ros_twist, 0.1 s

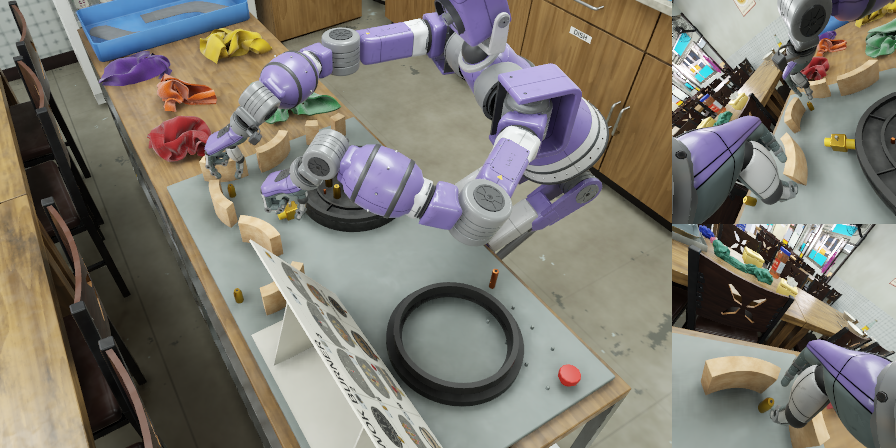R 737 -4 83, 0 0 -100, 96 -28 0, 18, tips 15 23 125, 16 70 125, 6 43 74, -10 40 66. L 622 222 141, 0 -1 -100, -82 57 0, 18, tips 15 -24 124, 16 -70 125, 6 -44 74, -10 -41 66. Base. Camera 679 1052 967, -13 -68 -73, -97 23 -4

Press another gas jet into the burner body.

right_twist: {linear: {x: 0.003, y: 0.000, z: -0.009}, angular: {x: 0.00, y: 0.00, z: 0.00}}
right_gripper: {position: 0.019}
right_thumb: {thumb_x: 0.000, thumb_y: 0.000, thumb_z: 0.000}
right_index: {index_x: 0.000, index_y: 0.000, index_z: 0.000}
right_middle: {middle_x: 0.000, middle_y: 0.000, middle_z: 0.000}
right_ring: {ring_x: 0.000, ring_y: 0.000, ring_z: 0.000}
left_twist: {linear: {x: 0.115, y: 0.085, z: 0.000}, angular: {x: -0.04, y: -0.02, z: 0.68}}
left_gripper: {position: 0.018}
left_thumb: {thumb_x: 0.000, thumb_y: 0.000, thumb_z: 0.000}
left_index: {index_x: 0.000, index_y: 0.000, index_z: 0.000}
left_middle: {middle_x: 0.000, middle_y: 0.000, middle_z: 0.000}
left_ring: {ring_x: 0.000, ring_y: 0.000, ring_z: 0.000}
cmd_vel: {linear: {x: 0.000, y: 0.000}, angular: {z: 0.00}}
